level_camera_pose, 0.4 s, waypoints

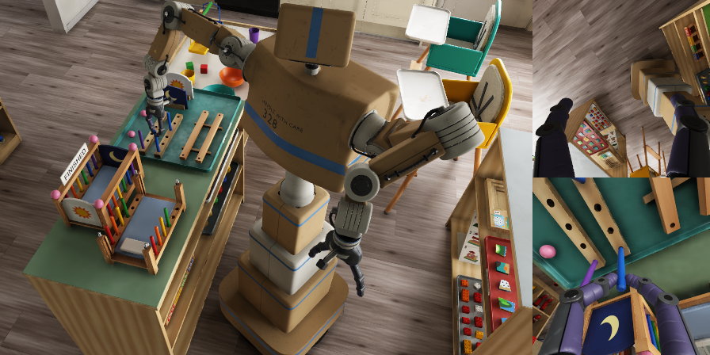R -403 1302 1345, -12 98 -13, 72 0 -70, 7, tips 0 -12 146, 0 11 146. L 204 984 548, 0 100 0, -72 0 69, 126, tips 0 75 146, 0 -74 147. Base. Camera 1439, 3 76 65, 100 -4 0
R399826586488598487572500430007t500500500i500500500 L551746387500600500428500569126t500500500i500500500 B500500500

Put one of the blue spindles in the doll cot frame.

R400815570487598488569500427000t500509496i500487495
